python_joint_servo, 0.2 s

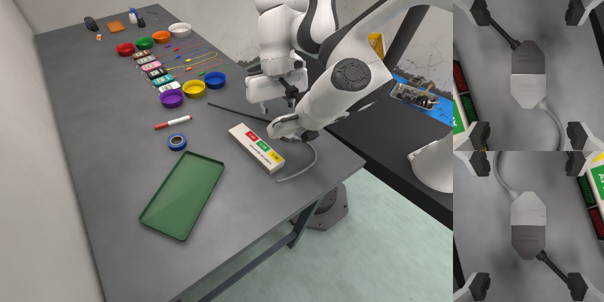R joints 66 -3 -14 159 82 7 -99, 353 -87 64, 14 39 -91, 94 -34 0, 80. L joints -21 11 63 147 34 22 -99, 392 25 65, -13 -38 -92, -94 34 0, 80. Camera 838 306 577, -36 -52 -77, -80 60 -4
right.servo_j([1.147, -0.060, -0.252, 2.773, 1.424, 0.125, -1.734])
right.gripper.move(0.080)
left.servo_j([-0.368, 0.191, 1.101, 2.565, 0.587, 0.391, -1.736])
left.gripper.move(0.080)

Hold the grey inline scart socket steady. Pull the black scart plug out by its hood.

right.servo_j([1.147, 0.000, -0.267, 2.700, 1.802, 0.179, -2.110])
left.servo_j([-0.409, 0.289, 1.146, 2.557, 0.671, 0.345, -1.838])
